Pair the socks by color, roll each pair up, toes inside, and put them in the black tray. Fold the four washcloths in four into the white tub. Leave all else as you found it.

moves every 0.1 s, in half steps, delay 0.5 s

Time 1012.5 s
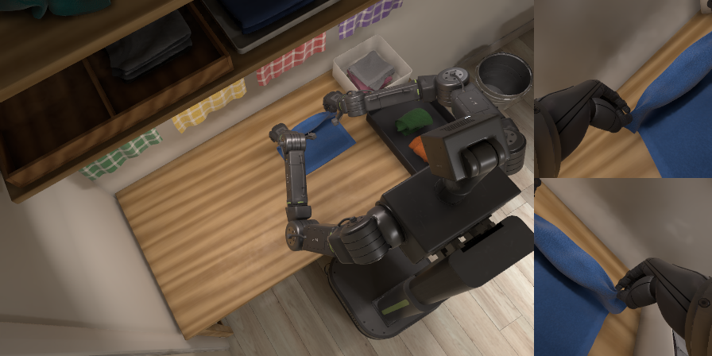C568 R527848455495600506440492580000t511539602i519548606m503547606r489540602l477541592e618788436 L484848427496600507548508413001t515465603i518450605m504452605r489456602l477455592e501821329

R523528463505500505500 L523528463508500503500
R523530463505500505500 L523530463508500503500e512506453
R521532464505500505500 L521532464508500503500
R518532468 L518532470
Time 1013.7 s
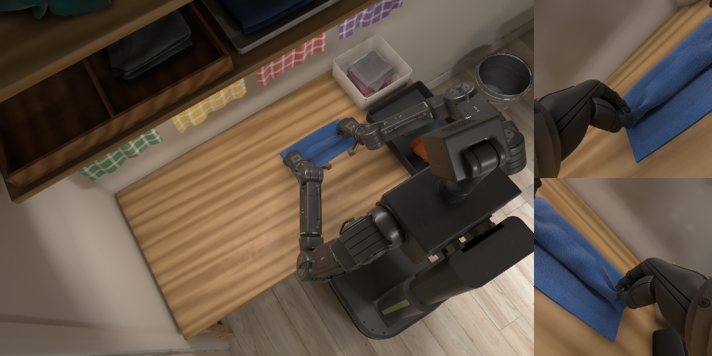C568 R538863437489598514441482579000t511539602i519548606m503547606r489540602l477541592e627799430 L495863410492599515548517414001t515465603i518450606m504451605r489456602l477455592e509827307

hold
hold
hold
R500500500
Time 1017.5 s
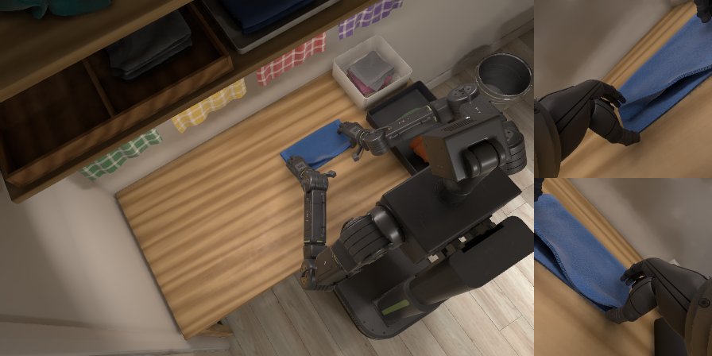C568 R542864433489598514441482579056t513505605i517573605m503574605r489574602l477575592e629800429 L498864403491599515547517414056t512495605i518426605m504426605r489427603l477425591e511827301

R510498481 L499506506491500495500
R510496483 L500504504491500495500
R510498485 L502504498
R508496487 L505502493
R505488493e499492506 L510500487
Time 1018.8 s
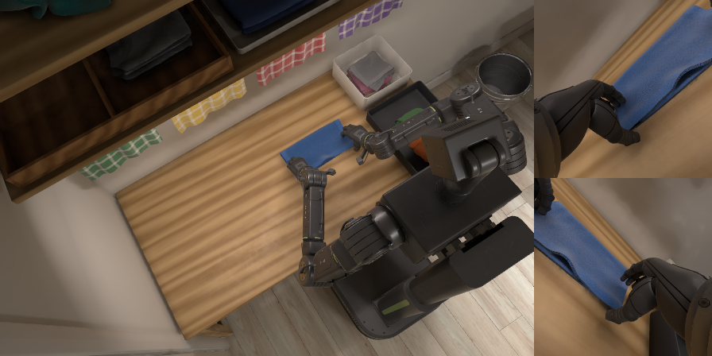C568 R545860429489598514441482579056t513505605i517573605m503574605r489574602l477575592e632799430 L500866402497600506548507413056t512495605i518426605m504426605r489427603l477425591e510827303

L510500481
L510500485
L507498489
L503486492
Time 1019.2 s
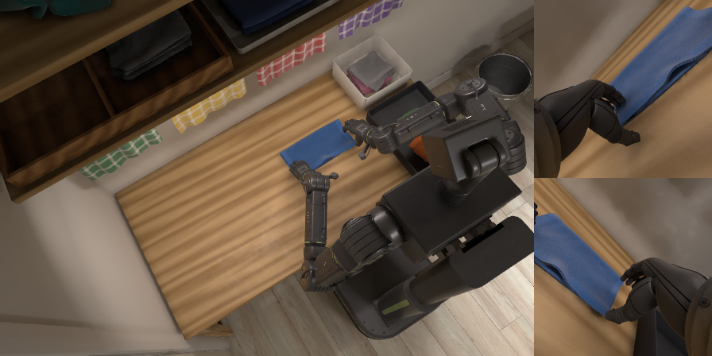C568 R546851429489598514441482579056t513505605i517573605m503574605r489574602l477575592e634796432 L502866399496600507548507413056t512495605i518426605m504426605r489427603l477425591e511827299

L499474492
L497458492
L495446489
L495442491
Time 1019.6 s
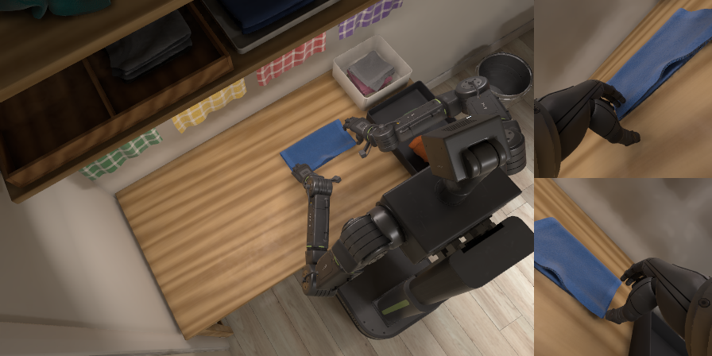C568 R546849429489598514441482579056t513505605i517573605m503574605r489574602l477575592e634795433 L503866396497600507548507413056t512495605i518426605m504426605r489427603l477425591e512827296

L495444491e475492505
Re495494505 L497454494
L497466494
L499480496
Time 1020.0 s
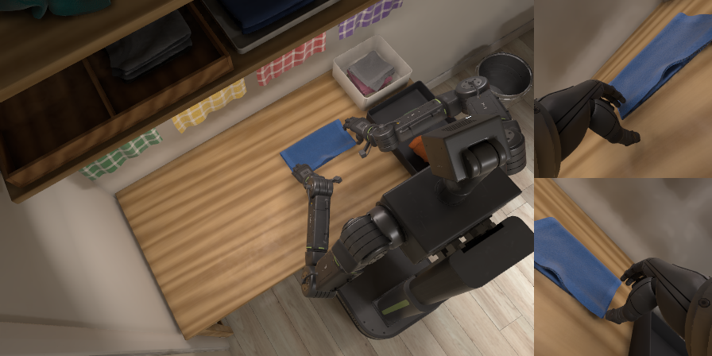C568 R546849429489598514441482579056t513505605i517573605m503574605r489574602l477575592e634795433 L504862394497600507548507413056t512495605i518426605m504426605r489427603l477425591e511826295

hold
hold
hold
hold
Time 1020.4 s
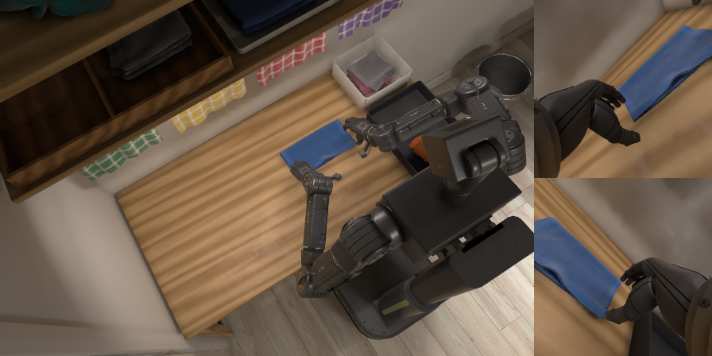C568 R546849429489598514441482579056t513505605i517573605m503574605r489574602l477575592e634795433 L503854393496600507548508413056t512495605i518426605m504426605r489427603l477425591e508825295

R492498497500494498500t500496500i500504500m500504500r500504500l500504499 L489494493502502496500t500496500i500505500m500505500r500505500l500507501
R484498496498486498500 L473490487503506490500
R472500497499476496500 L456484478506510485500t500496500i500505500m500505500r500505500l500505500
R464500496497468496500 L443480471509512479500t500496500i500503500m500503500
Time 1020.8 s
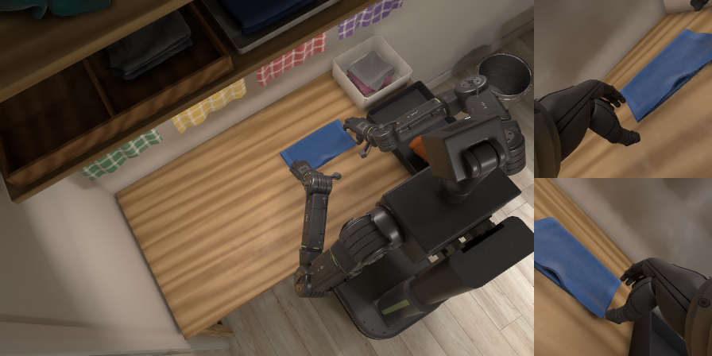C568 R546849429489598514441482579056t513505605i517573605m503574605r489574602l477575592e634794433 L502851392497600506548507413056t512495605i518426605m504426605r489427603l477425591e507825296

R458500495497462496500 L435476468511512475500m500501500
R458500495497462496500 L432474467513512475500t501492499i500505500m500502500
R458500495497462496500 L432474467513512475500t500499500i500501500m500501500
R458500497497462496500e470472512 L433476468511512475500
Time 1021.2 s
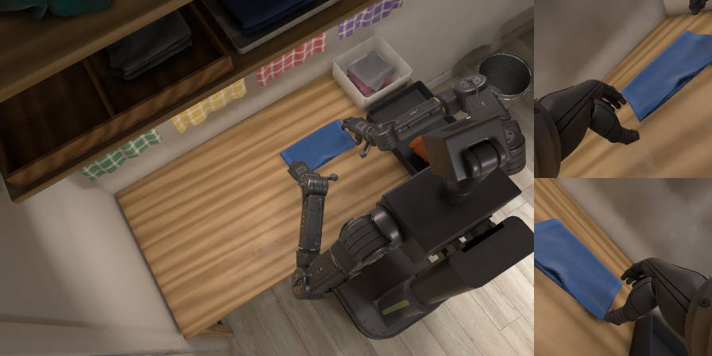C568 R544849429490599513437483576062t513502605i518577605m503577605r489577602l477577591e633794433 L500850391500600508547507412048t512492605i518431605m504431605r489431603l477431592e505824294

R458500497497462496500e466468514 L433474470511512475500
R458500497497462496500 L433476470511512475500t500501500
R458500495497462496500 L433476470511512475500
R460500495497462496500 L435476470511512475500
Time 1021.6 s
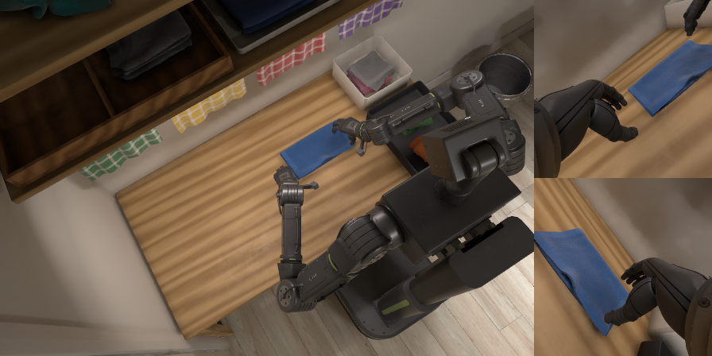C568 R537849428491599509421487561063t513501605i518577605m503578605r489578602l477578591e630791435 L489846386515598514541507409039t513486604i518435605m504433605r489432603l477432592e496815285

R462498495496464498500 L439476470511512477500
R466498498496468498500 L445478473511510479500
R472498499498474498500 L456480478508508483500
R480500498498480498500 L470484484508506487500
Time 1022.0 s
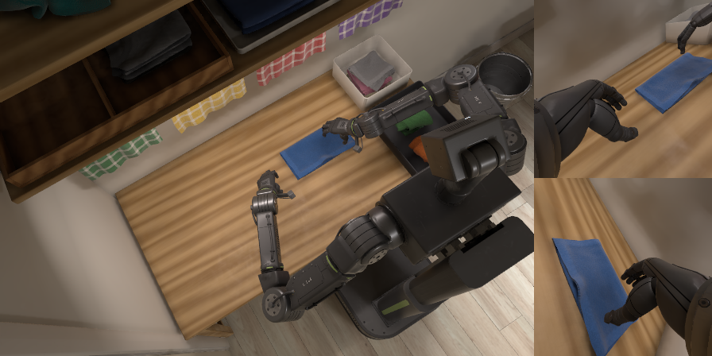C568 R529850427492600505409491541063t513501605i518577605m503578605r489578602l477578591e624786437 L478842381530593519534507406041t512488605i518434605m504433605r489432603l477432592e487802278

R490500499 L485490490
L495494495502502496500
hold
hold
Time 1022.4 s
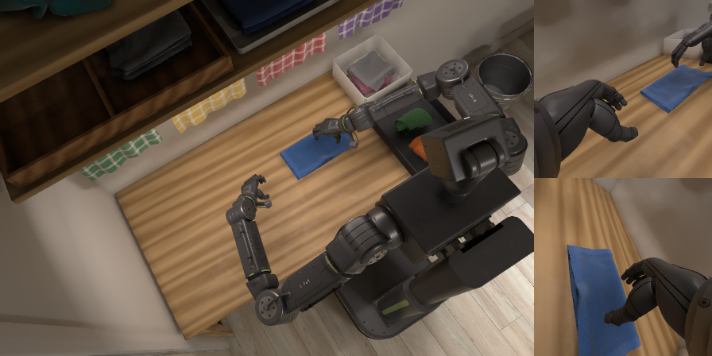C568 R522850427494600501402494521063t513501605i518577605m503578605r489578602l477578591e617781438 L467838376544587522529509405041t512488605i518434605m504433605r489432603l477432592e483796276

hold
hold
hold
R502498498e502512496
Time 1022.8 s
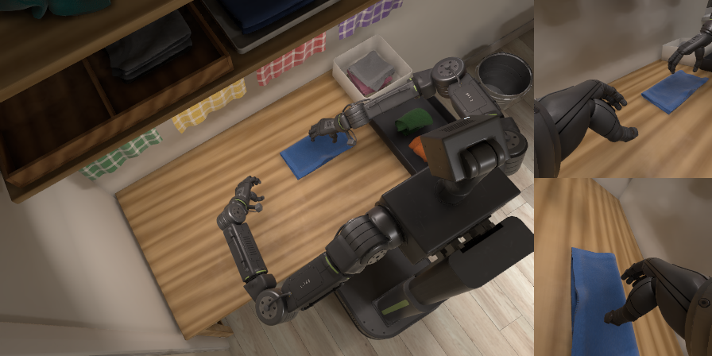C568 R520850426495600501401495514063t513501605i518577605m503578605r489578602l477578591e613779439 L464836374548584524527511404041t512488604i518434605m504433605r489432603l477432592e483797276

Re513536490
Re522558483
Re525572475
Re524576467
Re521578460
Re515572460
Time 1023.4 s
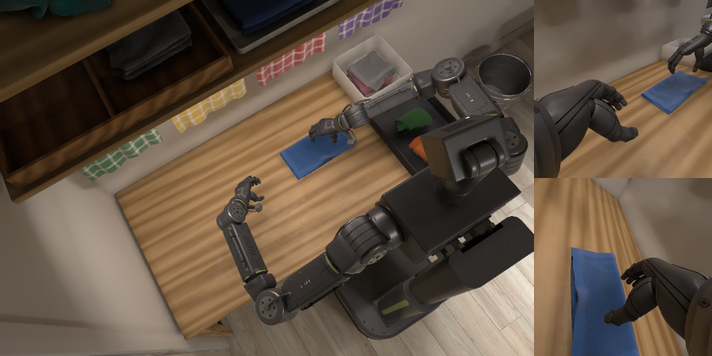C568 R520850426495600500401495514063t513501605i518577605m503578605r489578602l477578591e614779438 L464836374549584523527511404041t512488605i518434605m504433605r489432603l477432592e483797276

hold
hold
hold
hold
